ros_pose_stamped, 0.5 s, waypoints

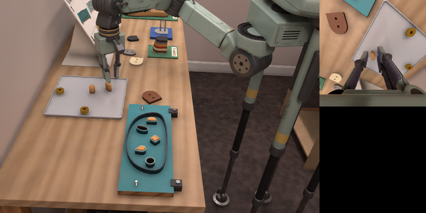R 703 -32 87, -1 1 -100, 93 37 -1, 24. Base. Camera 740 935 687, -17 -78 -60, -98 17 6
pose: {position: {x: 0.7032, y: -0.0315, z: 0.0875}, orientation: {x: -0.560, y: -0.828, z: 0.000, w: 0.006}}
gripper: {position: 0.0245}
base: {forward: 0.0000, left: 0.0000, turn_left: 0.000}

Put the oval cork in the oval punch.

pose: {position: {x: 0.7142, y: -0.0595, z: 0.0607}, orientation: {x: -0.493, y: -0.870, z: 0.003, w: 0.001}}
base: {forward: -0.0002, left: -0.0001, turn_left: 0.000}
